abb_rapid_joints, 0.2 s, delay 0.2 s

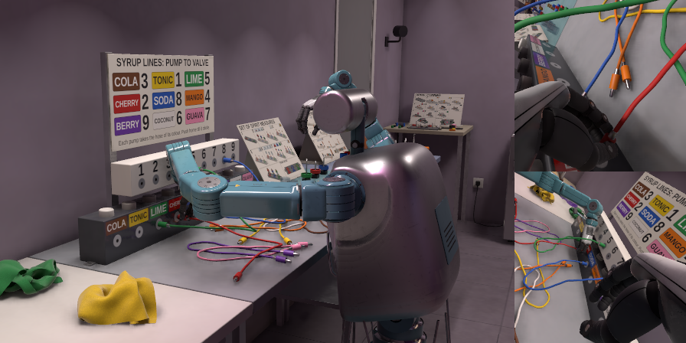R joints 112 77 -40 95 123 -101 -16, 424 -368 288, 9 17 -98, 57 80 19, 24, tips 15 27 124, 24 67 125, 6 66 125. L joints 104 25 -72 73 94 -75 -51, 648 90 62, 27 12 -95, 2 99 13, 9, tips 16 -35 124, 24 -60 125, 7 -59 125. Torso joints 152. Base. Camera -332 1569 520, 44 -88 -18, -90 -44 0
T_ROB_R: MoveAbsJ [111.8,76.6,-39.8,94.8,123.1,-101.1,-16.0], vmax, fine, tool0;
T_ROB_R: g_MoveTo 24.1;
T_ROB_R: Set_thumb [15.1,27.4,124.4];
T_ROB_R: Set_index [23.5,66.5,125.2];
T_ROB_R: Set_middle [6.2,66.4,125.5];
T_ROB_L: MoveAbsJ [103.8,25.1,-71.9,72.7,94.1,-75.1,-50.9], vmax, fine, tool0;
T_ROB_L: g_MoveTo 9.4;
T_ROB_L: Set_thumb [15.7,-35.1,124.0];
T_ROB_L: Set_index [23.6,-59.7,125.4];
T_ROB_L: Set_middle [6.6,-59.3,125.2];
Set_torso [152.3];
Set_base [0.0,0.0,0.0];

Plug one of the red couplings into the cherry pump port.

T_ROB_R: MoveAbsJ [111.7,76.3,-39.9,94.6,122.9,-101.0,-16.0], vmax, fine, tool0;
T_ROB_R: g_MoveTo 24.4;
T_ROB_R: Set_thumb [15.3,27.0,124.5];
T_ROB_R: Set_index [23.5,66.4,126.0];
T_ROB_R: Set_middle [6.2,66.6,125.6];
T_ROB_L: MoveAbsJ [103.8,23.9,-71.7,69.2,94.1,-75.1,-53.1], vmax, fine, tool0;
T_ROB_L: g_MoveTo 0.0;
T_ROB_L: Set_thumb [18.3,-64.1,111.0];
T_ROB_L: Set_index [20.9,-44.4,119.3];
T_ROB_L: Set_middle [4.9,-44.3,118.2];
Set_base [0.1,0.3,0.0];
